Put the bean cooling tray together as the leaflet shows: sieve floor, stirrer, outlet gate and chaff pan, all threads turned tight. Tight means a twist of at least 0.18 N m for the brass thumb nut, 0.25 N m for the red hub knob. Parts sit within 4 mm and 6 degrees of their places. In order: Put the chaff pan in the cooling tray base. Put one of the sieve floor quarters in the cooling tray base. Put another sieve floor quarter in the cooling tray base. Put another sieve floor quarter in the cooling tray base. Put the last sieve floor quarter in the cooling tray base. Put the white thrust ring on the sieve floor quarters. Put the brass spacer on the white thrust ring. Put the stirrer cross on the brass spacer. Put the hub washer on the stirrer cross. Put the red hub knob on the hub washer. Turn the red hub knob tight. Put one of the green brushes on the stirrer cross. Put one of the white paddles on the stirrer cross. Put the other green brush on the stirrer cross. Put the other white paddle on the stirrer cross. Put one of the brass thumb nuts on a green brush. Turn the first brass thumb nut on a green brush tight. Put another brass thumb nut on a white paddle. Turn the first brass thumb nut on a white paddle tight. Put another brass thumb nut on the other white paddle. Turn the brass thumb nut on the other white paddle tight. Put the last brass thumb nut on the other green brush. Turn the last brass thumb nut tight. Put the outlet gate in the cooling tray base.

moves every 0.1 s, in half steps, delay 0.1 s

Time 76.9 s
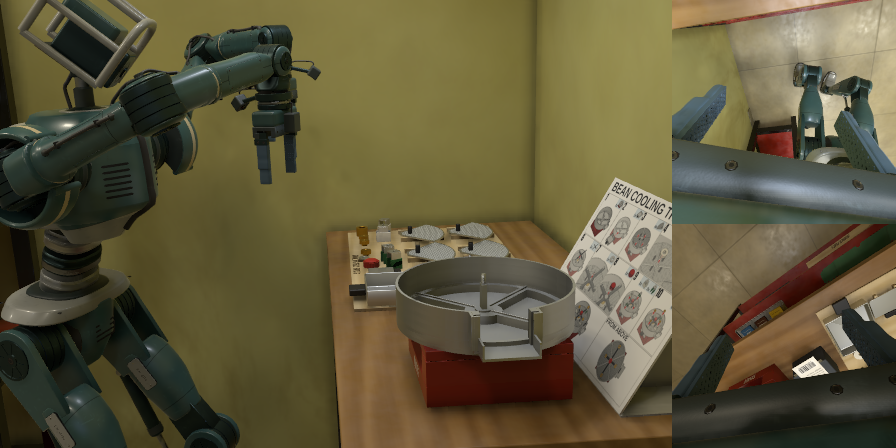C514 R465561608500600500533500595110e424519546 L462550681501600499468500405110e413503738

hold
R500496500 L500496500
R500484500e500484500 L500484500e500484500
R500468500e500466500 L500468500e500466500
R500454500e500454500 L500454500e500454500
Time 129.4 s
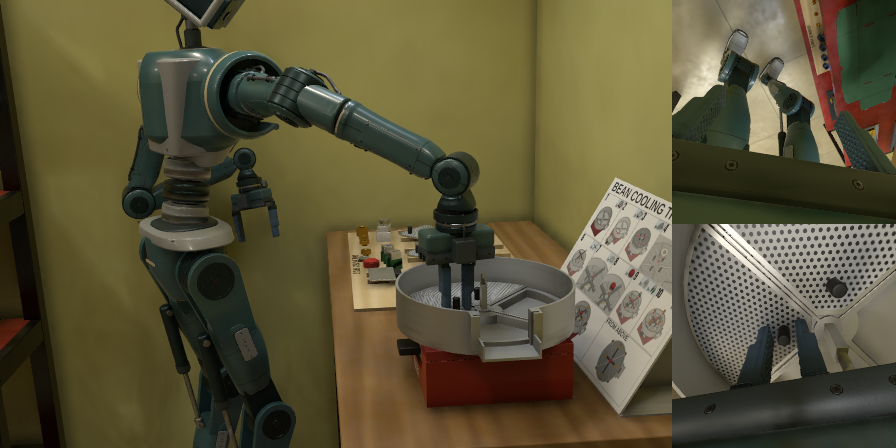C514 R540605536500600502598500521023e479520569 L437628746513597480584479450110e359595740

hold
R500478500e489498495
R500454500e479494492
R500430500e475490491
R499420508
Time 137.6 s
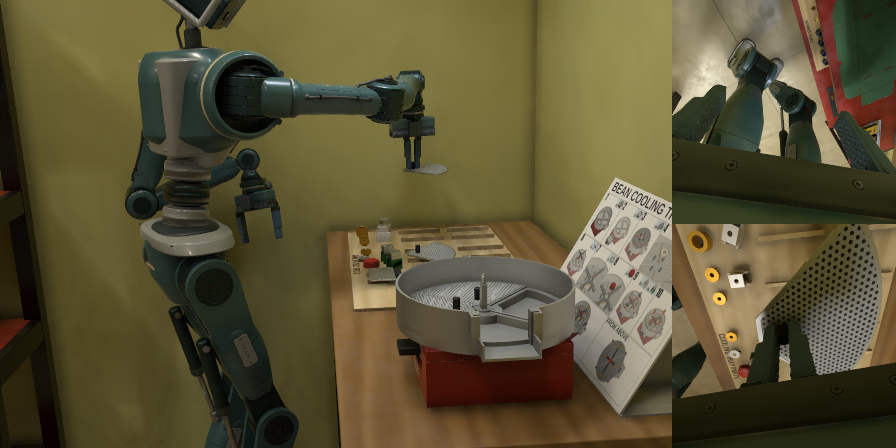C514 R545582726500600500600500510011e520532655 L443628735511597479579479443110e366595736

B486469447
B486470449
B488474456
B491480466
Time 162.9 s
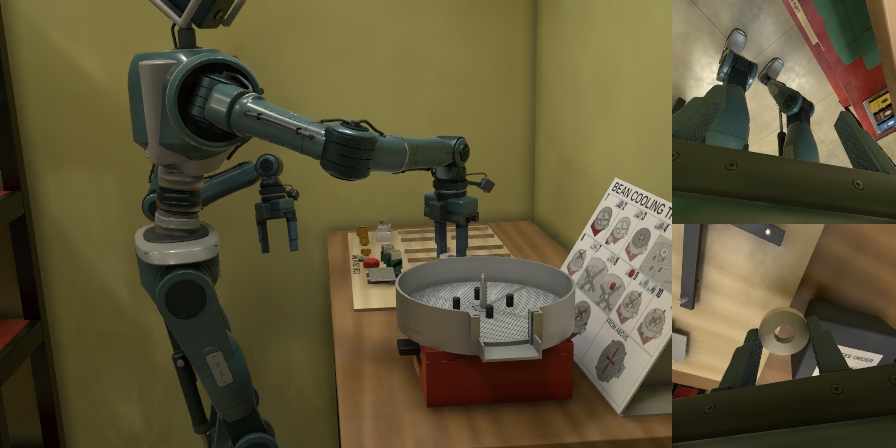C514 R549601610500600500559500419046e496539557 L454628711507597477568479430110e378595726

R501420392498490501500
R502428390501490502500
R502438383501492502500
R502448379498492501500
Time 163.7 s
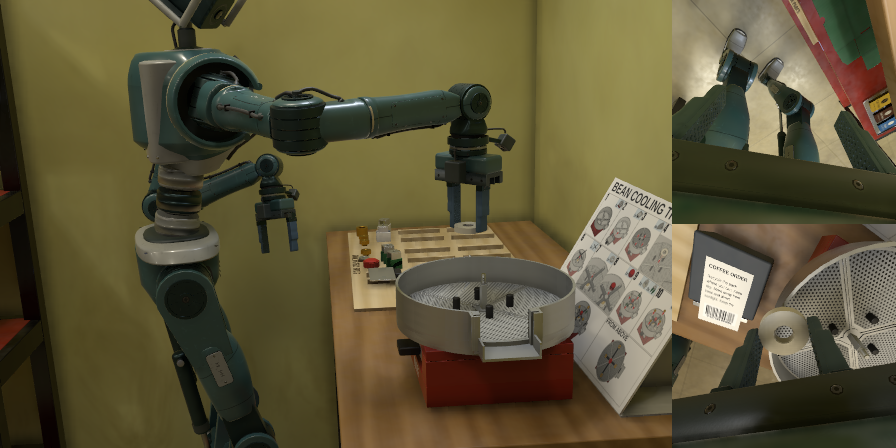C514 R550579560500600500569500428046e478528540 L454628711507597477568479430110e378595726

R502510379498492501500
R502524394500492500500
R500538429
R501544463
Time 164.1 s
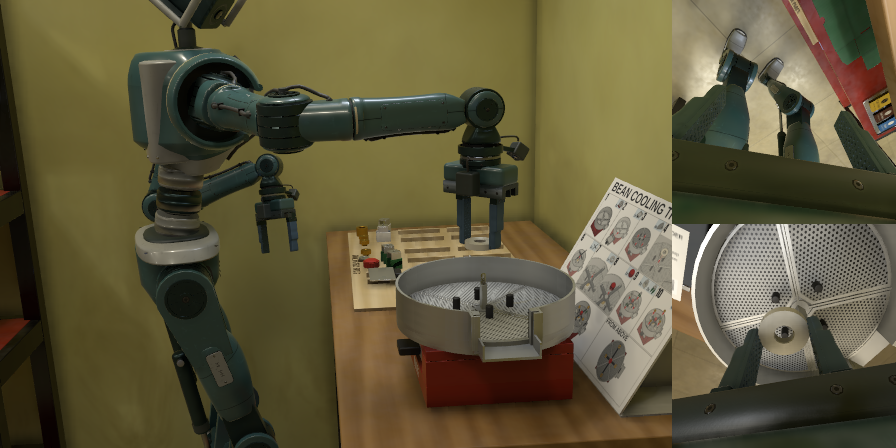C514 R550584538499600501573501432046e475527538 L454627711507597477568479430110e378595726

R501530487
R501512497
hold
hold
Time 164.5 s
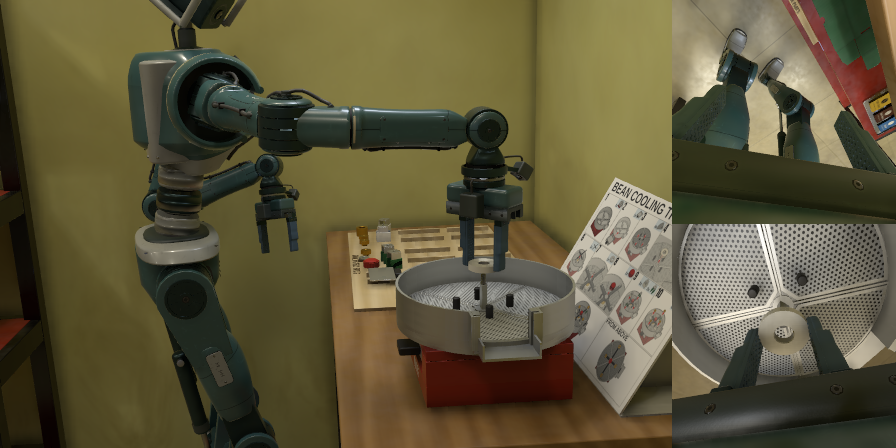C514 R551588536500600500573500432046e476528538 L454628711507597477568479430110e378595726

hold
hold
hold
R501498502
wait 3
R500502500
R500506500499498498500
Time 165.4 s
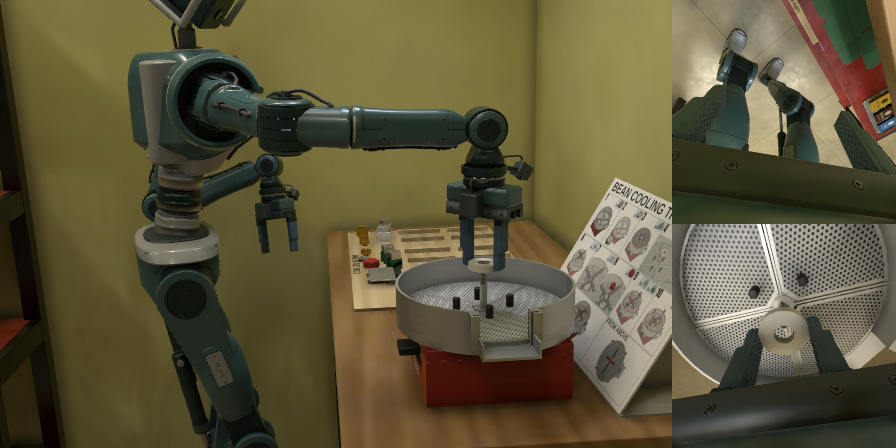C514 R551588536500600500573500432046e476528539 L454628711507597477568479430110e378595727

R498510501
R497512499
R499512498
R502512499
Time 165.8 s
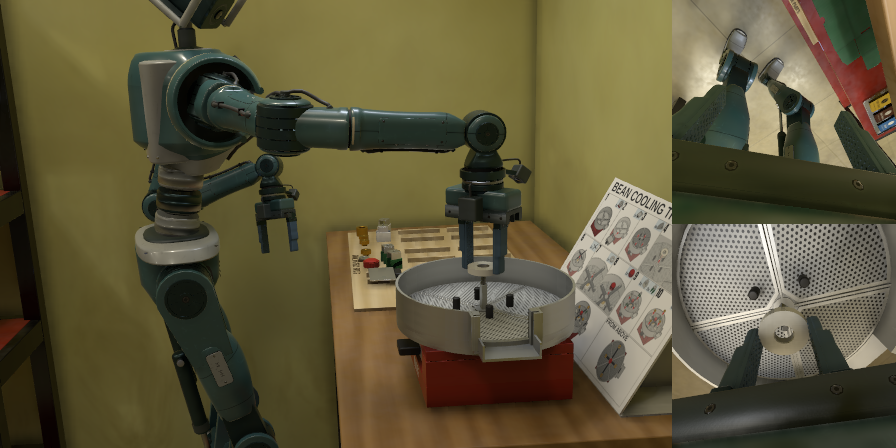C514 R550590536500600500573500432046e475528538 L454628711507597477568479430110e378595727

R500512500
R500512500
R500512500
R500512500
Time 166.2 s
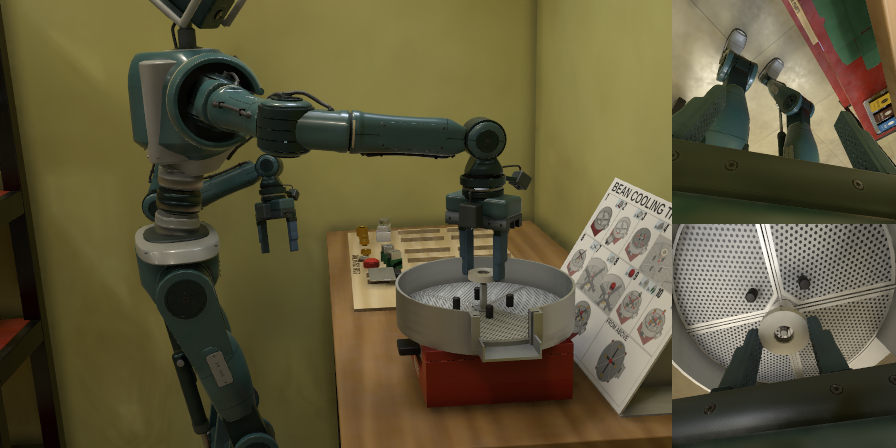C514 R551593536500600500573500432046e475529538 L454628711507597477568479430110e378595726

R500510500
R500510500
R501512502
R500512500
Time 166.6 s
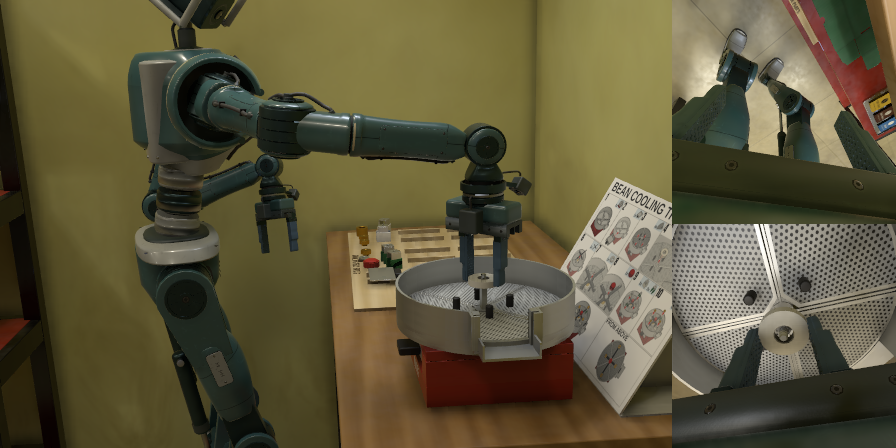C514 R551595536500600500573500432046e476530539 L454628711507597477568479430110e378595726

R500512500
R500512500
R500512500
R500512500
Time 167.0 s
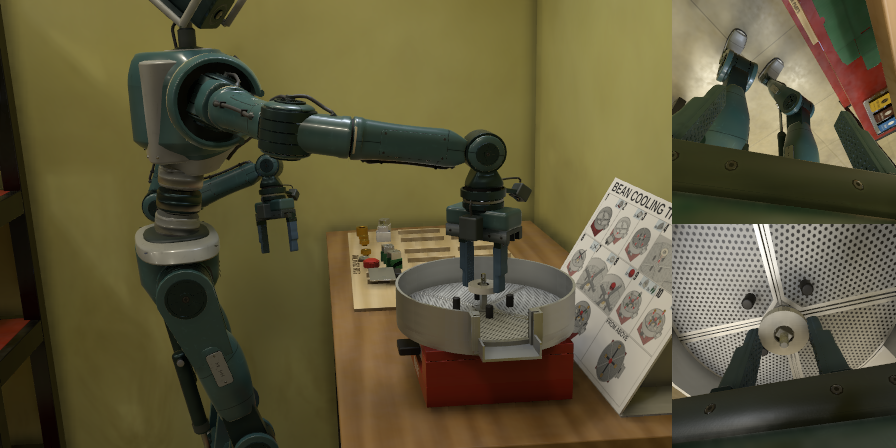C514 R551597536500600500573500432046e476530539 L454628711507597477568479430110e378595726

R500512500
R500510500
R499510498
R499512498e504494500
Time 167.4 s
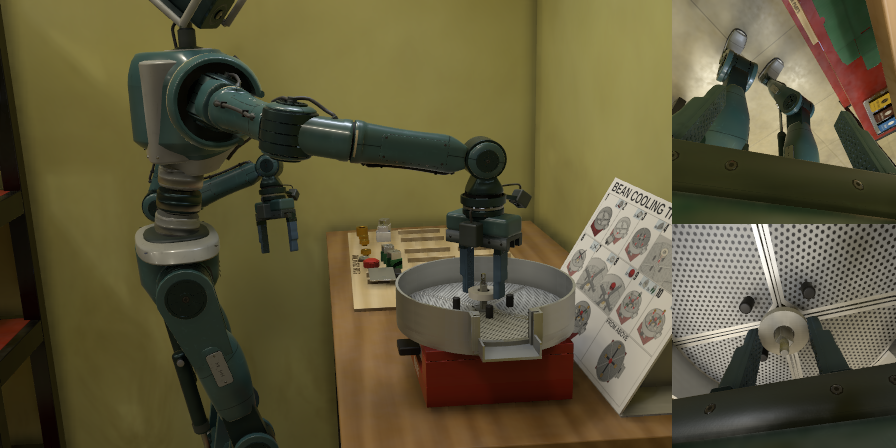C514 R551600536500600500573500432046e476531539 L454628711507597477568479430110e378595726

R500512500
R501510502
R498512501
R500512500
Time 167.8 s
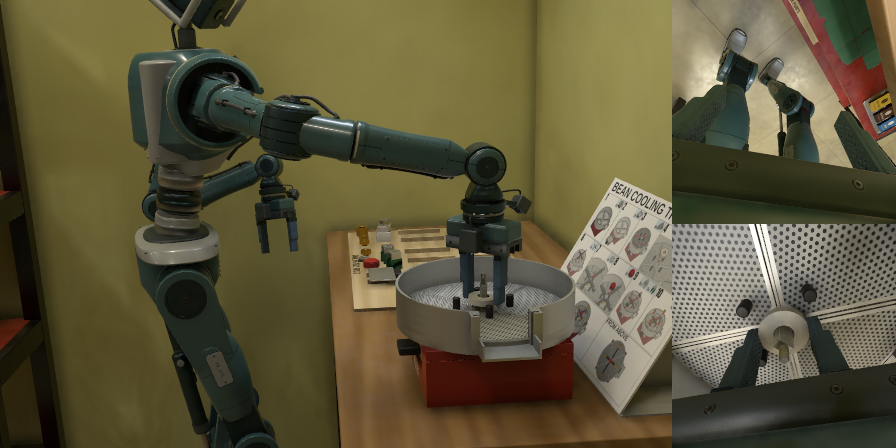C514 R551602536500600500573500432046e477530539 L454628711507597477568479430110e378595727

R500512500
R500512500
R500508500
R500506500
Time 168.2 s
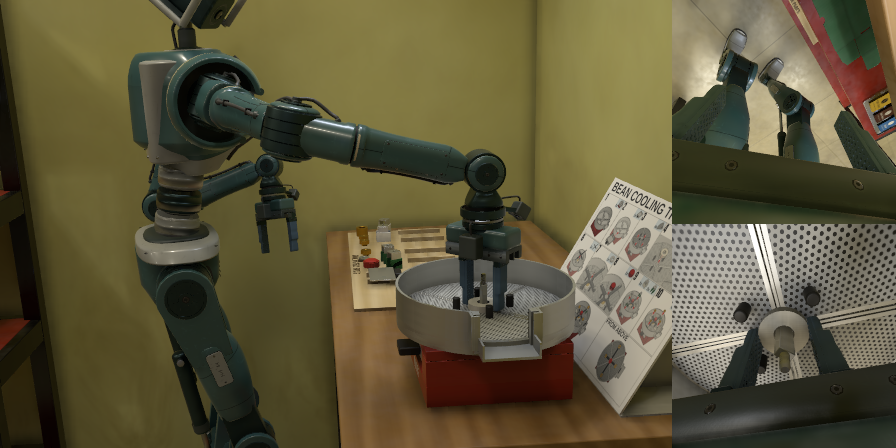C514 R550604536501600500573499432046e477531540 L454627711507597477568479430110e378595727

hold
R500502500
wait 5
R500502500500500500510
hold
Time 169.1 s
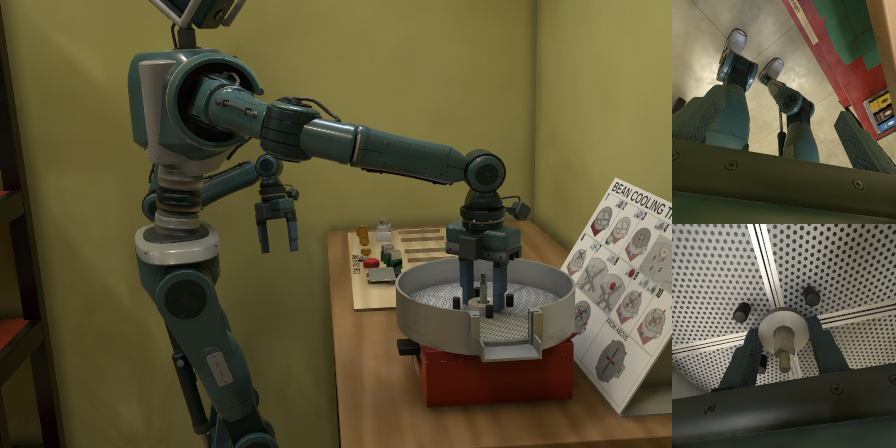C514 R550604536501600500573499432047e477531540 L454628711507597477568479430110e378595726

R500500500
hold
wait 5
R499500498
hold
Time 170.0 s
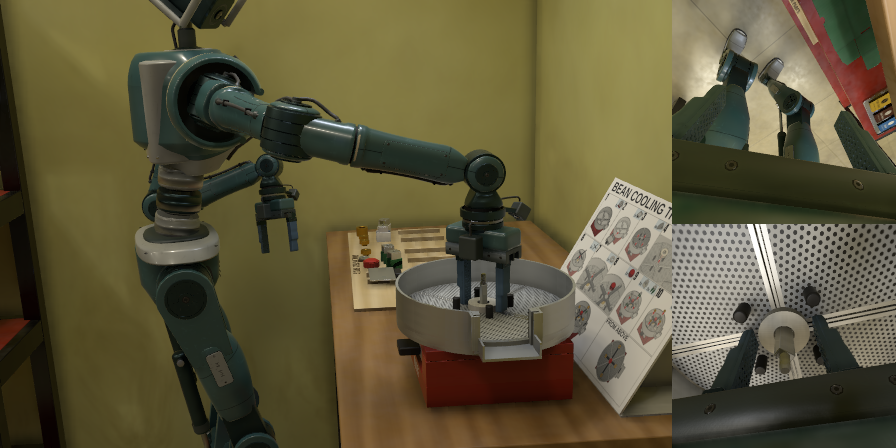C514 R550604536501600500573499432056e477531540 L454628711507597477568479430110e378595727

hold
hold
R500478500
R500452500
R501424504
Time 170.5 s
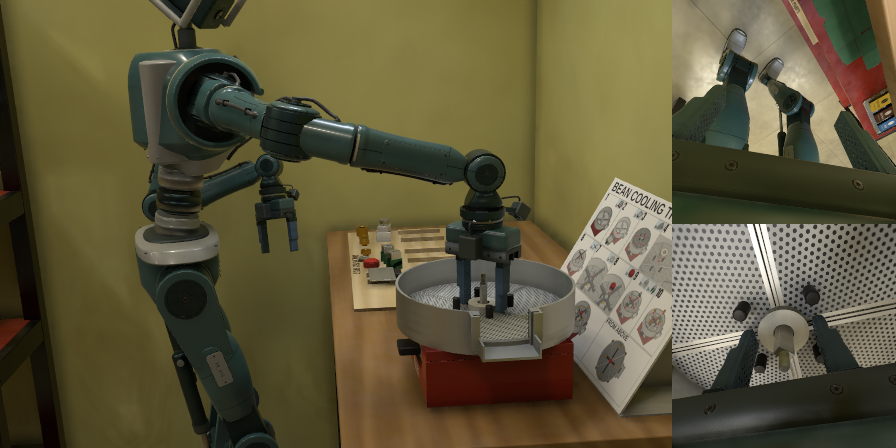C514 R550601536501600500573499432056e476530539 L454628711507597477568479430110e378595726

R499414515501502502500
R493424554
R487446593500504500497
R483472621500504500500
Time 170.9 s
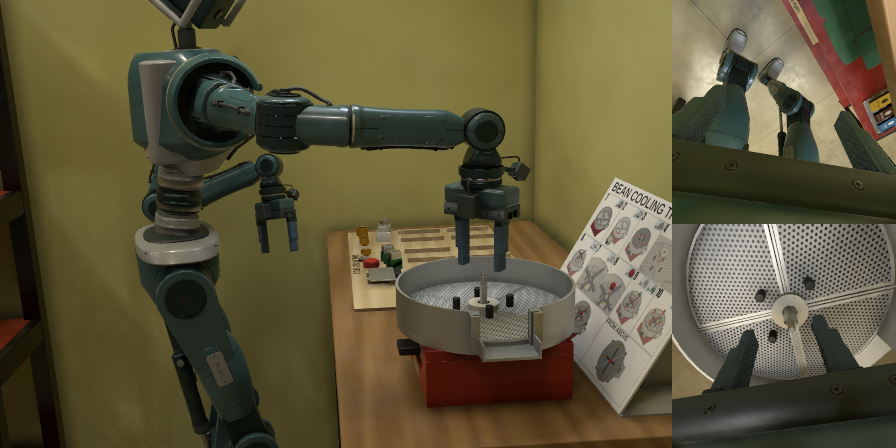C514 R549584547500600500572500431053e474527538 L454628711507597477568479430110e378595726

R482490631500504500500
R481500634501504502500
R481502634503504501500
R481502632502504499500
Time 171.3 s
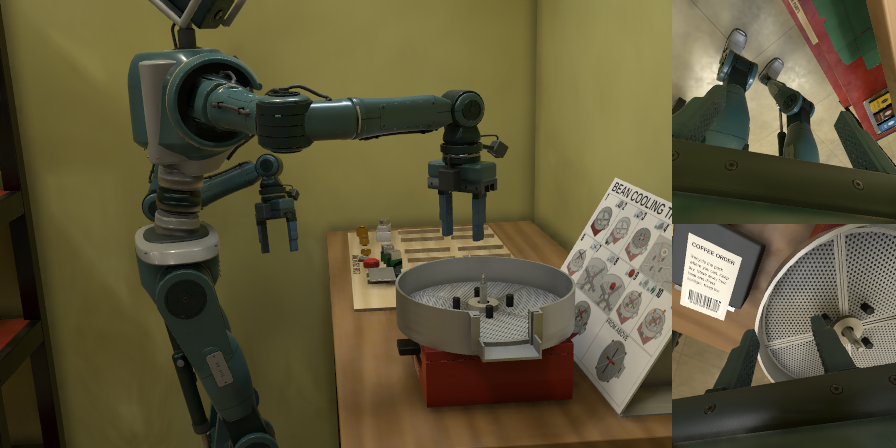C514 R545583574500600500570500429053e478528540 L454628711507597477568479430110e378595727

R481502632500504500497e546506529
R482502631501504502500e554512539
R483500633501504502500e559516548
R481502632500504500500e560520554
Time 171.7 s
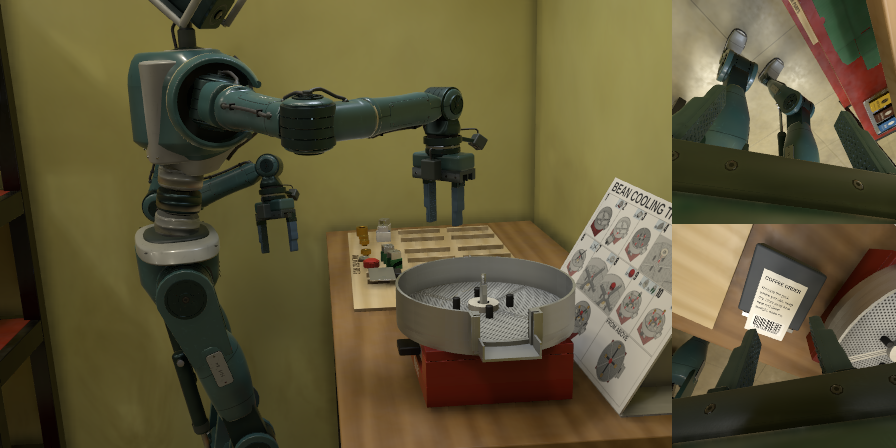C514 R541583602500600500568500427050e489531548 L454627711507597477568479430110e378595727

R481502632502504499500e561518562
R481502632502504499500e563516574
R482500631500504500497e562514583
R481500634500504500500e559514591
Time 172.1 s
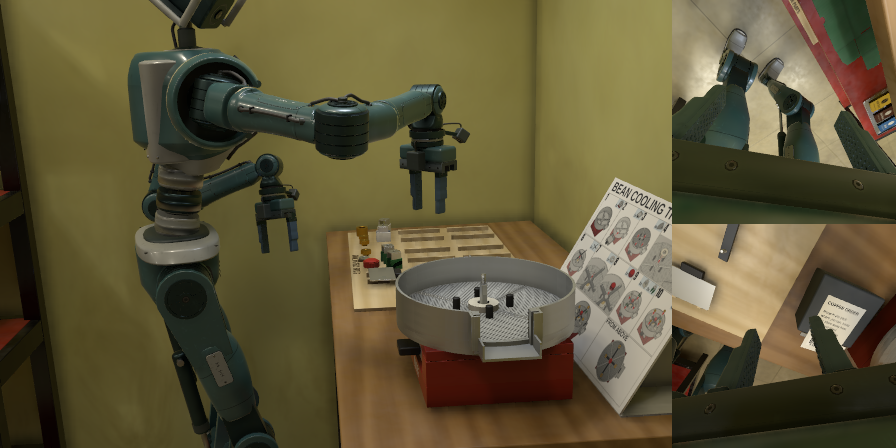C514 R537583626500600500566500425050e502534563 L454627711507597477568479430110e378595726

R481502632500504500500e554512599
R481502632502504499500
R481500632502504499500
R480500630500504500500
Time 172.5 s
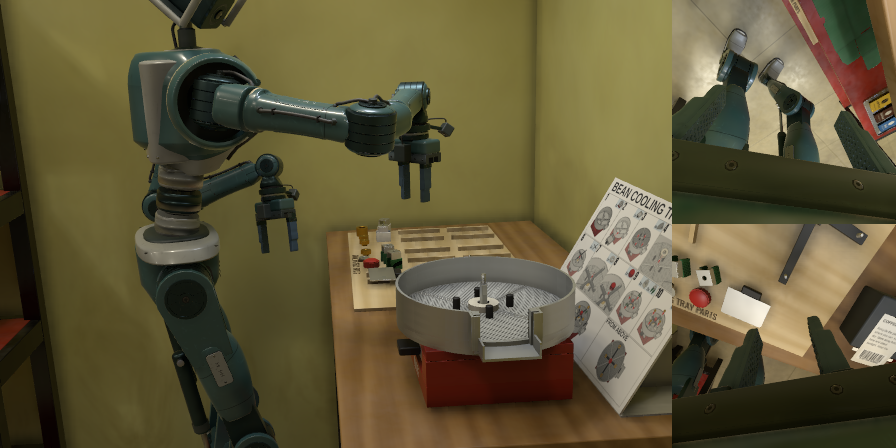C514 R533583654500600500564500423047e512536585 L454628711507597477568479430110e378595726

R481500632500504500497
R481502632
R482500631502504499500
R483500627
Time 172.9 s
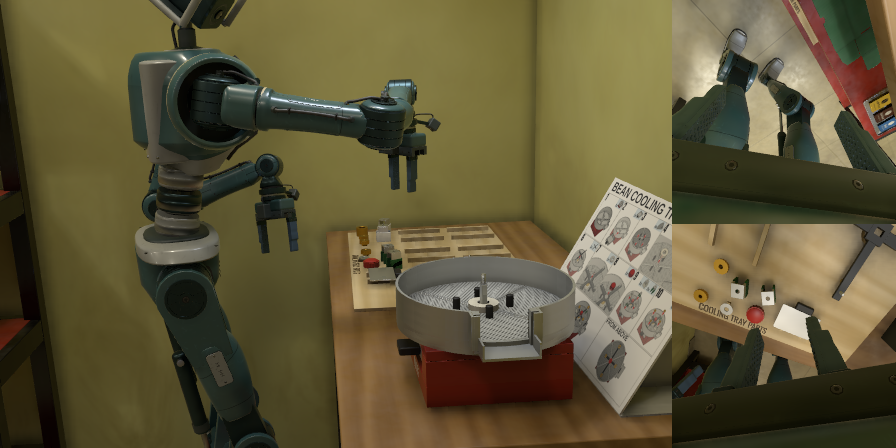C514 R529584682500600499562500421044e515536612 L454628711507597477568479430110e378595727

R484500618502504499500
R486502596
R490500568
R496500534
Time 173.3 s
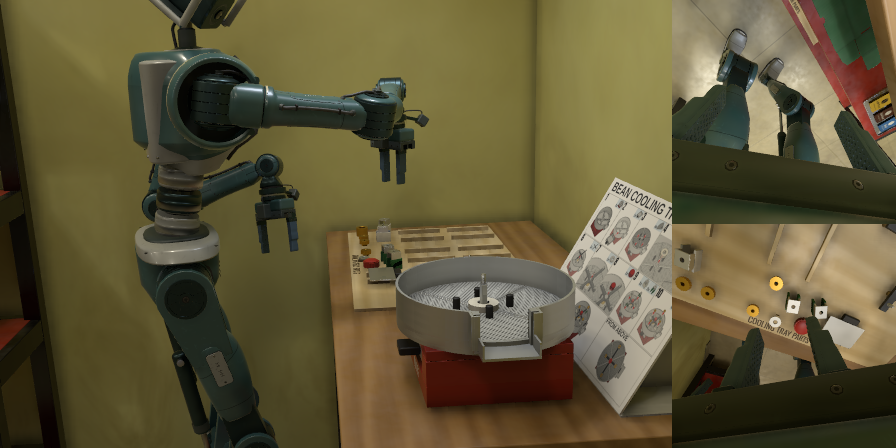C514 R525584704499600499560500420044e511535632 L454628711507597477568479430110e378595727

R500500511
hold
hold
B500501501
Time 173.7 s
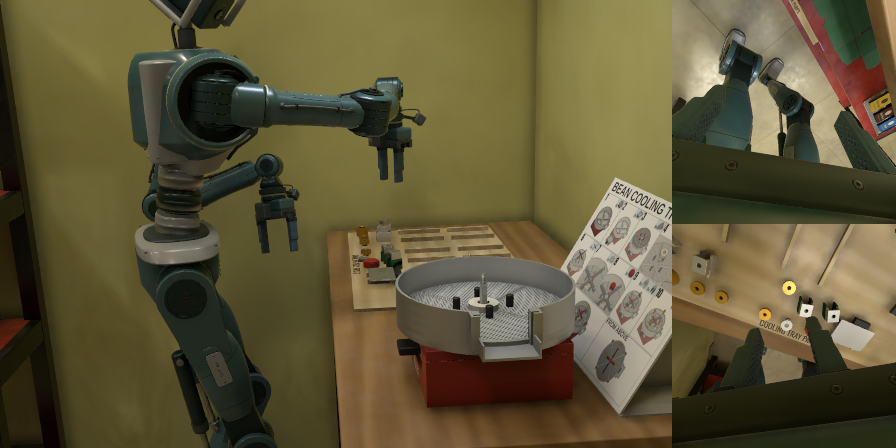C514 R525584707500600500560500420044e511535633 L454628711507597477568479430110e378595726

B502505508
B504513521
B506521534
B507525540
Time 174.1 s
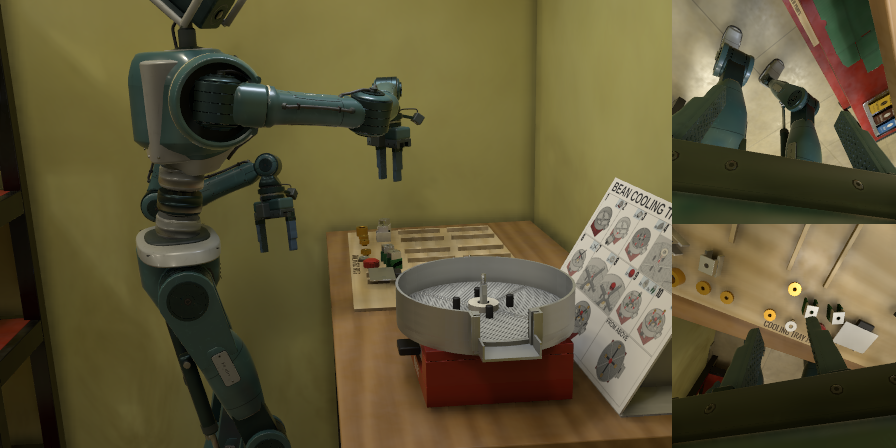C514 R523584714500600501563501422044e512535643 L452627716508597478570479432110e374595730

B507524537
B506517526
B503508513
B503506511
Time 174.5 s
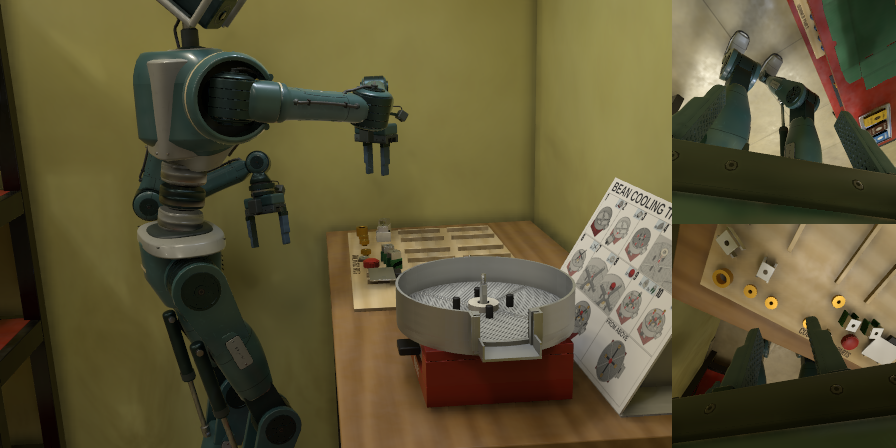C514 R517584735500600500570500429044e513535660 L446628730510597478576479439110e368595734

B505512521
B509520534
B511524541
B511523538
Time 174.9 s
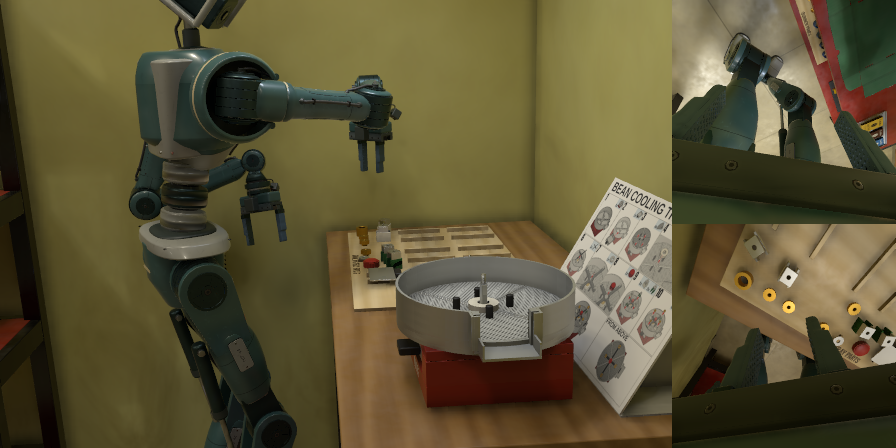C514 R511584752500600500576500435044e513535676 L440628740512597479581479446110e363595738

B507516526
hold
hold
hold
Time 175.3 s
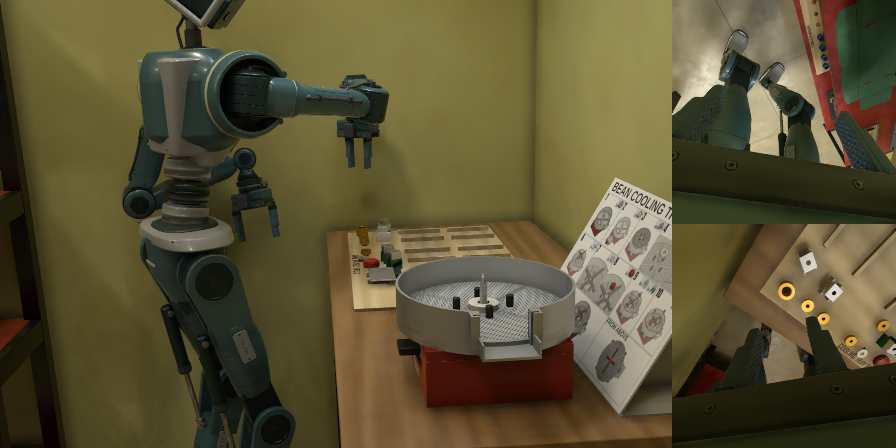C514 R507584761500600500579500439044e513535686 L437628746513597480584479450110e360595741

hold
hold
hold
hold
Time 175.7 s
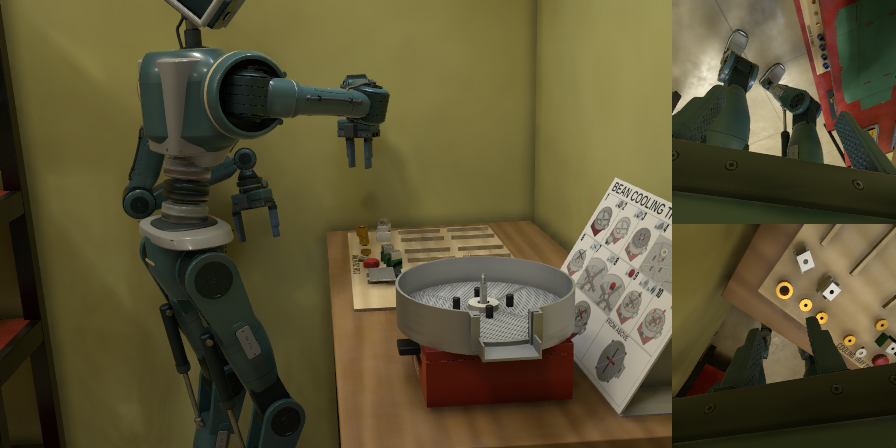C514 R507584760500600500579500439044e513535685 L437628746512597480584479450110e360595740

R500524500
R500550500
R500574500
R502586500
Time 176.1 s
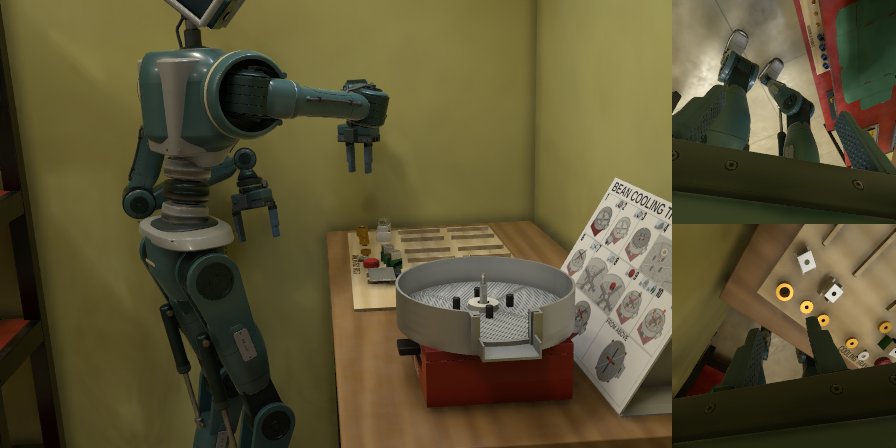C514 R507590760500600500579500438044e512539685 L437628746513597480584479450110e360595740

R502594500
R500592498
R500578498
R502560500
